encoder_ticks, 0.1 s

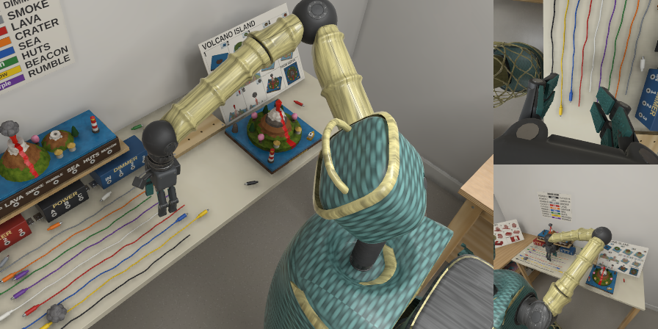R joints 122 27 63 119 110 64 9, 592 23 145, 2 7 -100, 95 -30 0, 68. Torso joints 580. Base. Camera -32 503 1204, 38 -53 -76, -76 -64 6
3435,2360,2764,3406,3296,2771,2150,68,580,0,0,2048

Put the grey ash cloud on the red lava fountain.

3417,2297,2780,3375,3293,2745,2186,68,580,0,0,2048
